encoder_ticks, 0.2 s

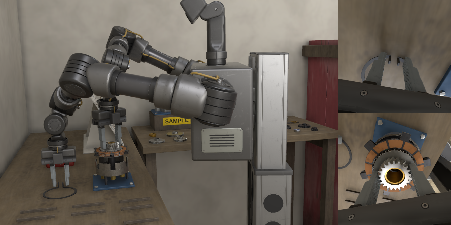R joints 118 5 -104 114 -68 21 64, 417 -29 961, 0 0 -100, -70 -72 0, 51. L joints 104 -5 -126 71 -58 25 95, 585 26 840, 0 0 -100, -96 -27 0, 31. Torso joints 655. Base. Camera 113 1276 1293, 7 -98 -17, -100 -7 -3
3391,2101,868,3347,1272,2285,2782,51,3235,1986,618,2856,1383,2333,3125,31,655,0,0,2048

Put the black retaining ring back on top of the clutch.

3390,2103,868,3351,1273,2283,2783,42,3236,1987,619,2858,1382,2333,3126,0,655,0,0,2048
